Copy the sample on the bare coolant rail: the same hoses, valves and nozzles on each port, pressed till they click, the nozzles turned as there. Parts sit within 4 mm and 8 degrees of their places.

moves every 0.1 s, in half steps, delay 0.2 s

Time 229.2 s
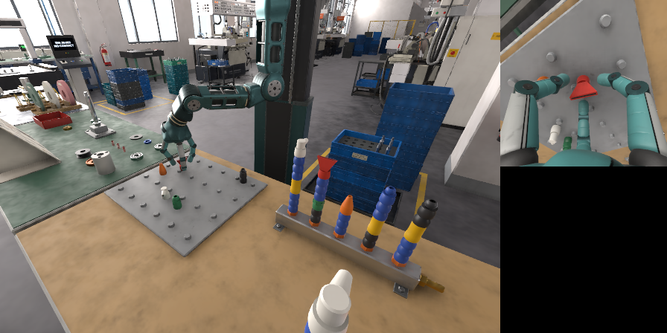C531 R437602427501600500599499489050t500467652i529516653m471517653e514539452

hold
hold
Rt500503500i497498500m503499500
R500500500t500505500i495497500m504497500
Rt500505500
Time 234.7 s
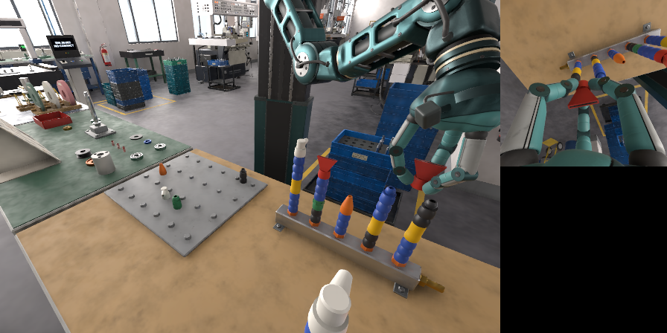C531 R572549325499600500489500599018t500482652i515509652m485509652e541514397

R506504498i470480476m529483478
R497498499499500498500t500525485i470480476
Ri470480476
R500502500i470480476
R502516499i470480476
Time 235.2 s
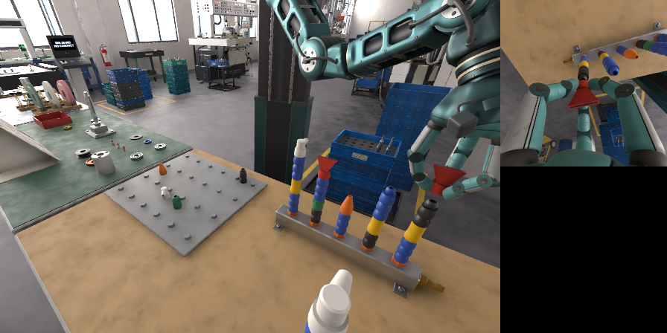C531 R575551325500600500485500599018t500482652i515509652m485509652e542513397

R499528498499500503500i470480476
R497528499i470480476
R500522500i470480476
R501518502i470480476
R501514502i470480476
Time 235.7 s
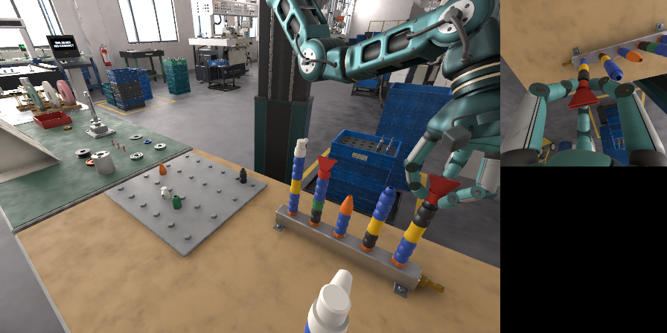C531 R575556324499600500485500599018t500482652i515509652m485509652e542514398

R498516501i470480476
R497520502i470480477
R497524502i470480477m529483479
R498526501i470480477m529483479
Ri470479477
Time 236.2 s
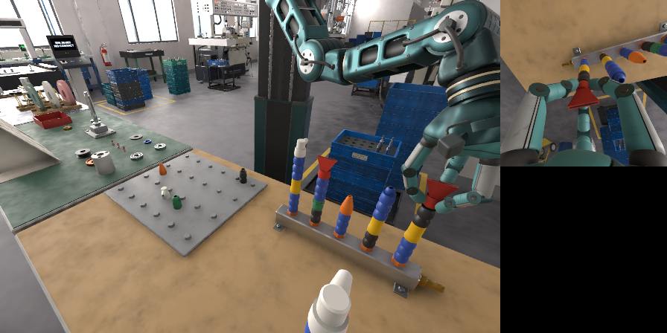C531 R575558324499600498485501599017t500482651i515509652m485508651e542515398

Ri470479477
Ri471479477
Ri471479477
R501502497500500500500i471479477
Ri471479477
Ri471479477
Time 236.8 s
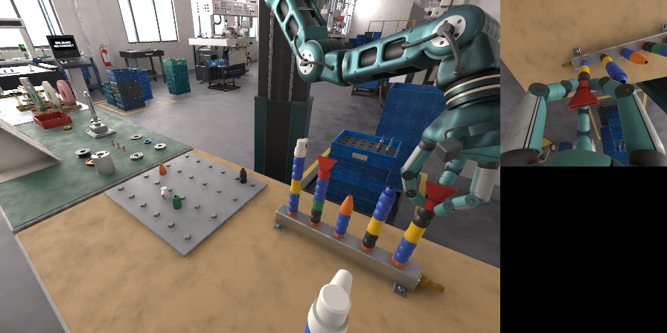C531 R575559324499600499485501599017t500482651i515509652m485508651e542515398

Ri471479477
Ri471479477
R500500500i471479477
Ri471479477
Ri471479477
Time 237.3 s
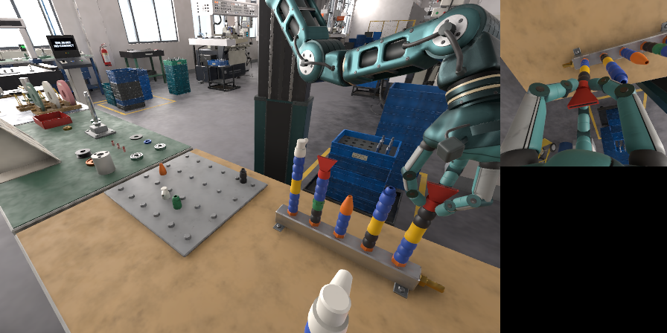C531 R575559324499600499485501599018t500482652i515509652m485508651e542515398

Ri471479477
Ri471479477
Rt501522488i474482481m525485483
Rt500510496i488491494m511493494
Rt500499500i500500501m500500501
Ri501500500m499500500
Rt500499499i501501499m499501499
Rt500499499i501501499m499501499
Rt500496500i504502500m496502500
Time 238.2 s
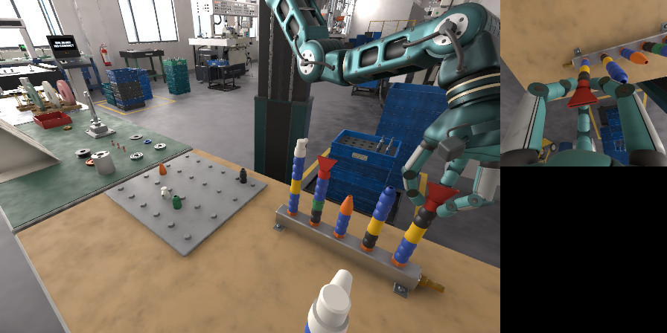C531 R575558324499600499485501599022t500480652i516509653m484509652e542515398

Rt500489500i511506500m490506500
Rt500489501i511507500m489506501
hold
hold
hold
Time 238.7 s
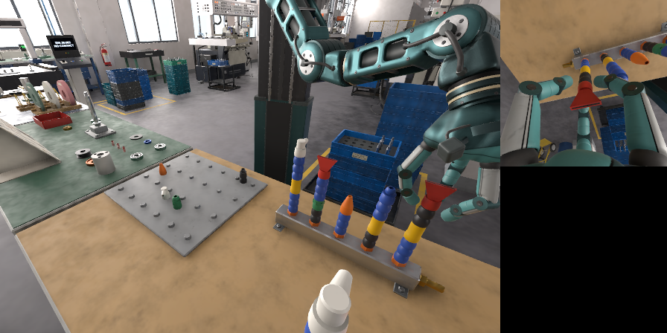C531 R575559324499600499485501599042t500470652i525515652m475514652e542515398

R500498500t500499500
R498482501503500501500
R498460504
R486434505501502502500
R471420508500506500500
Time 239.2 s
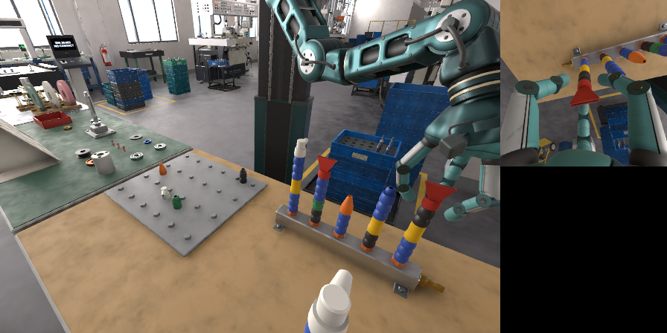C531 R575555324499600500485500599050t500467653i529517652m472516652e542514398

R442438511500514500500
R412472517500520500500
R395502521501524502500
R394518519501526502500t500502500i499499500m501499500
R397530520500524500500t500505500i496498500m504498500
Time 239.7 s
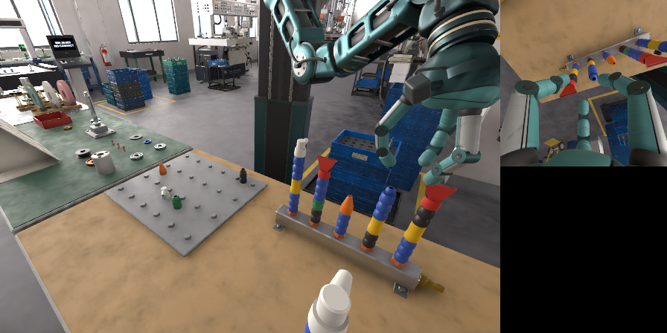C531 R558543328499600499499501600050t500467653i529517652m472516652e535518399

R401536522502524499500t500505500
R403538525501524502500t500505500i496498500m504498500
R403538525501524502500i496498500m503498500
R404538527500524500500t500505498i495497498m506497498
R403538528500524500500t500501500i499500500m501500500
